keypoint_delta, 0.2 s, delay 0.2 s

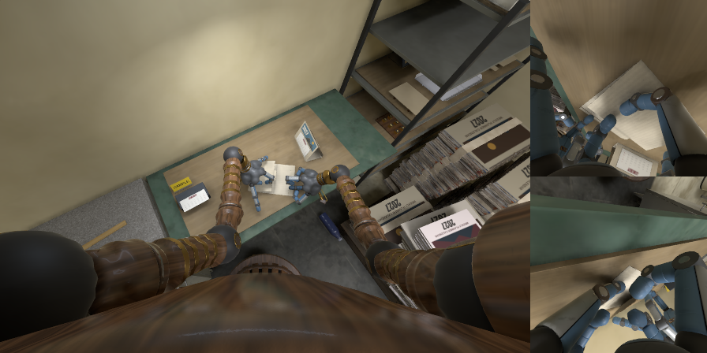R 137 1078 457, -66 75 9, -74 -66 10, 11, tips 0 4 176, 34 0 132, 0 34 132, -34 0 132. L -6 1066 476, 46 89 -6, -88 46 12, 16, tips 0 16 160, 146 0 157, 0 -20 163, -147 0 157. Camera 1100, 0 90 44, 100 0 0

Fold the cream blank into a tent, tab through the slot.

R488476514522521495475478501t500468513i500500500m500500500r500500500 L498505500492506500514493497t500513508i500501500m500500500r500500500
